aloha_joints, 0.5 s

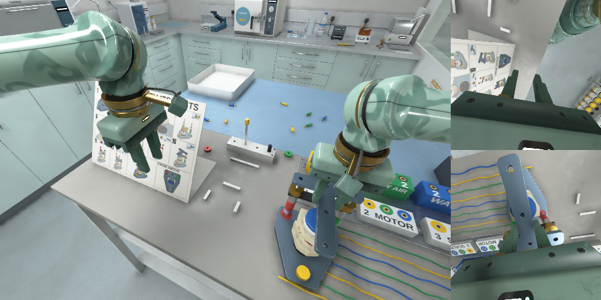R joints 101 54 -90 129 133 -112 -47, 362 -208 177, 0 0 -100, 37 93 0, 32. L joints 111 40 -93 111 141 -113 -4, 425 157 230, 0 0 -100, -93 36 0, 32. Torso joints 371. Base. Head 0 42. Camera 139 0 515, 74 0 -67, 0 -100 0
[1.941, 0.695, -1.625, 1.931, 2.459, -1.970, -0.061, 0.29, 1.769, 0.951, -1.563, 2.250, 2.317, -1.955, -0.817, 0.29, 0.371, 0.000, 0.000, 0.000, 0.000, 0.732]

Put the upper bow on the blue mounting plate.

[1.941, 0.695, -1.625, 1.932, 2.459, -1.970, -0.061, 0.29, 1.758, 0.951, -1.564, 2.251, 2.303, -1.949, -0.821, 0.20, 0.371, 0.000, 0.000, 0.000, 0.002, 0.734]
